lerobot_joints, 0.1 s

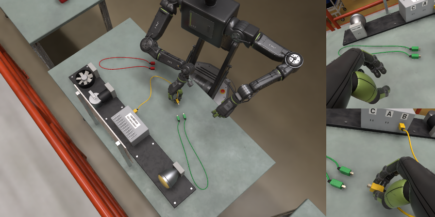R joints 59 4 -84 98 21 -101 131, 454 86 54, 17 34 -92, 78 -61 -8, 8, tips 15 36 124, 24 59 125, 6 59 125, -9 41 57, -21 40 52. L joints 8 90 -15 118 89 -43 26, 421 333 158, -5 -32 -95, -99 12 1, 25, tips 15 -27 124, 23 -67 125, 6 -66 125, -10 -40 66, -21 -39 60. Torso joints 441. Base. Camera 1142 547 1787, -31 -26 -91, -58 81 -3
{"right_j1.pos": 58.5, "right_j2.pos": 4.2, "right_j3.pos": -84.4, "right_j4.pos": 97.8, "right_j5.pos": 20.6, "right_j6.pos": -100.8, "right_j7.pos": 130.5, "right_grip.pos": 8, "right_thumb_x.pos": 15.0, "right_thumb_y.pos": 35.8, "right_thumb_z.pos": 123.6, "right_index_x.pos": 24.3, "right_index_y.pos": 58.6, "right_index_z.pos": 125.2, "right_middle_x.pos": 6.2, "right_middle_y.pos": 59.2, "right_middle_z.pos": 124.9, "right_ring_x.pos": -9.5, "right_ring_y.pos": 40.7, "right_ring_z.pos": 57.5, "right_little_x.pos": -21.4, "right_little_y.pos": 40.5, "right_little_z.pos": 52.4, "left_j1.pos": 7.9, "left_j2.pos": 89.7, "left_j3.pos": -15.3, "left_j4.pos": 117.5, "left_j5.pos": 88.7, "left_j6.pos": -43.2, "left_j7.pos": 25.9, "left_grip.pos": 26, "left_thumb_x.pos": 15.0, "left_thumb_y.pos": -26.7, "left_thumb_z.pos": 124.3, "left_index_x.pos": 23.4, "left_index_y.pos": -66.5, "left_index_z.pos": 125.3, "left_middle_x.pos": 6.1, "left_middle_y.pos": -66.5, "left_middle_z.pos": 125.3, "left_ring_x.pos": -9.9, "left_ring_y.pos": -40.2, "left_ring_z.pos": 66.3, "left_little_x.pos": -20.9, "left_little_y.pos": -38.8, "left_little_z.pos": 59.8, "t1.pos": 440.7, "forward.pos": 0.0, "left.pos": 0.0, "turn_left.pos": 0.0}

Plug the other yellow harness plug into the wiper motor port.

{"right_j1.pos": 56.9, "right_j2.pos": 15.5, "right_j3.pos": -75.8, "right_j4.pos": 107.0, "right_j5.pos": 26.9, "right_j6.pos": -97.6, "right_j7.pos": 135.0, "right_grip.pos": 0, "right_thumb_x.pos": 18.8, "right_thumb_y.pos": 63.3, "right_thumb_z.pos": 111.9, "right_index_x.pos": 21.4, "right_index_y.pos": 44.6, "right_index_z.pos": 119.8, "right_middle_x.pos": 5.8, "right_middle_y.pos": 45.1, "right_middle_z.pos": 117.7, "right_ring_x.pos": -10.5, "right_ring_y.pos": 41.5, "right_ring_z.pos": 56.6, "right_little_x.pos": -21.1, "right_little_y.pos": 40.5, "right_little_z.pos": 52.2, "left_j1.pos": 8.0, "left_j2.pos": 89.7, "left_j3.pos": -15.2, "left_j4.pos": 117.6, "left_j5.pos": 88.6, "left_j6.pos": -43.2, "left_j7.pos": 26.0, "left_grip.pos": 26, "left_thumb_x.pos": 14.7, "left_thumb_y.pos": -26.1, "left_thumb_z.pos": 124.4, "left_index_x.pos": 23.6, "left_index_y.pos": -66.1, "left_index_z.pos": 125.5, "left_middle_x.pos": 6.0, "left_middle_y.pos": -66.5, "left_middle_z.pos": 125.2, "left_ring_x.pos": -10.3, "left_ring_y.pos": -40.3, "left_ring_z.pos": 66.4, "left_little_x.pos": -21.3, "left_little_y.pos": -38.6, "left_little_z.pos": 60.0, "t1.pos": 440.2, "forward.pos": 0.0, "left.pos": 0.0, "turn_left.pos": 0.0}
